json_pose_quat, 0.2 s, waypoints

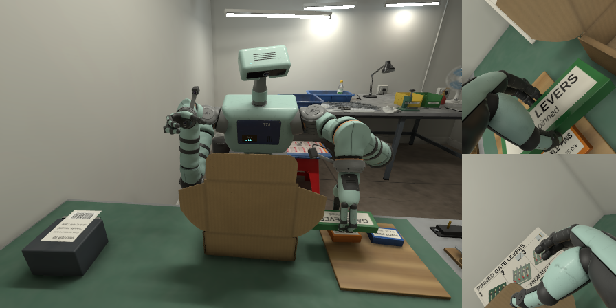R 604 -170 299, 70 71 0, 71 -70 0, 60, tips 13 3 105, 18 75 106, 3 75 105. L 658 200 87, -16 0 -99, -99 0 16, 45, tips 13 -12 105, 18 -69 105, 3 -69 105. Base. Camera 1143 -4 449, -92 -11 -38, -11 99 -1
{"right": {"position": [0.604, -0.170, 0.299], "rotation": [0.273, -0.652, -0.271, -0.654], "gripper": 0.060, "thumb": [0.013, 0.003, 0.105], "index": [0.018, 0.075, 0.106], "middle": [0.003, 0.075, 0.105]}, "left": {"position": [0.658, 0.200, 0.087], "rotation": [0.054, 0.706, -0.704, -0.057], "gripper": 0.045, "thumb": [0.013, -0.012, 0.105], "index": [0.018, -0.069, 0.105], "middle": [0.003, -0.069, 0.105]}, "base": [0.000, 0.000, 0.000]}

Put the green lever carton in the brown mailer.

{"right": {"position": [0.605, -0.170, 0.299], "rotation": [0.269, -0.652, -0.275, -0.653], "gripper": 0.059, "thumb": [0.013, 0.004, 0.105], "index": [0.018, 0.076, 0.106], "middle": [0.003, 0.076, 0.105]}, "left": {"position": [0.640, 0.178, 0.107], "rotation": [0.013, 0.708, -0.706, -0.011], "gripper": 0.030, "thumb": [0.014, -0.032, 0.100], "index": [0.018, -0.054, 0.103], "middle": [0.003, -0.060, 0.103]}, "base": [0.000, 0.000, 0.001]}
